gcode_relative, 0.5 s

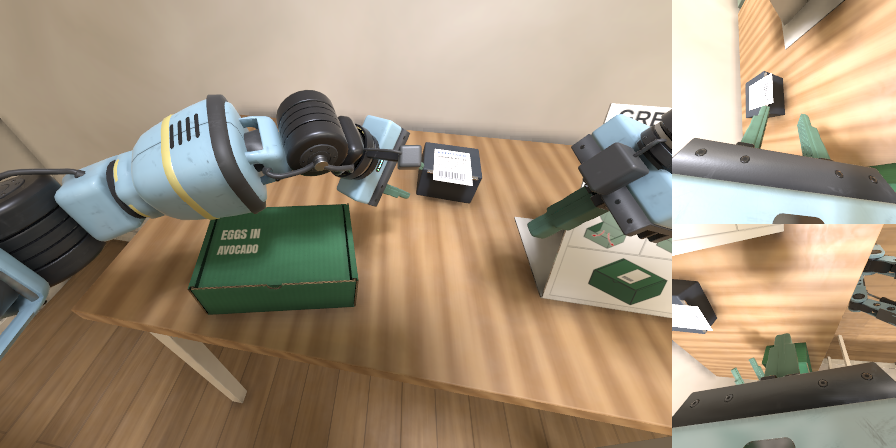R 432 -249 1040, 17 34 -92, -98 -1 -19, 0. L 570 -114 1003, 39 -70 -60, -51 38 -77, 41. Base. Head 1 47. Camera 197 1 1299, 68 1 -74, 1 -100 0

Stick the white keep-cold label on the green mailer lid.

T1 G91 G1 X0.2 Y-0.3 Z-0.3
T2 G91 G1 X46.1 Y-62.5 Z-31.4 A-9.6 B1.2 C8.1 S40.7
